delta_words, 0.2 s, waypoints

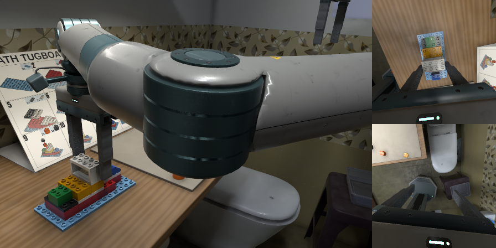R 470 62 955, 0 100 0, 73 0 68, 128. L -184 314 511, 0 100 0, -83 0 55, 74. Camera 385, 2 38 93, 100 -5 0

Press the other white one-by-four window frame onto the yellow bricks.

R right 0 tipaway 0 L right 0 tipaway 0
